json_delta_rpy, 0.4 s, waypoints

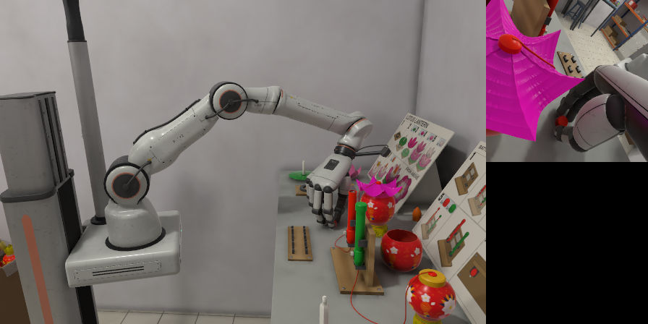R 644 -46 822, -1 0 -100, -87 -50 0, 17, tips 21 44 177, 34 82 178, 9 81 179, -14 57 94, -30 55 85. Camera 247 -995 1285, 14 96 -26, 99 -15 -5

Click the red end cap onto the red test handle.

{"arm": {"position": {"x": 0.1, "y": -0.1, "z": -0.5}, "rotation": {"roll": 0.0, "pitch": 0.1, "yaw": 0.0}, "grip": 0.00, "thumb": {"thumb_x": 2.6, "thumb_y": 30.3, "thumb_z": -9.1}, "index": {"index_x": -2.1, "index_y": -15.1, "index_z": -4.5}, "middle": {"middle_x": -0.9, "middle_y": -10.3, "middle_z": -5.8}, "ring": {"ring_x": 0.0, "ring_y": 0.4, "ring_z": -5.7}, "little": {"little_x": 0.9, "little_y": 1.5, "little_z": -5.8}}}
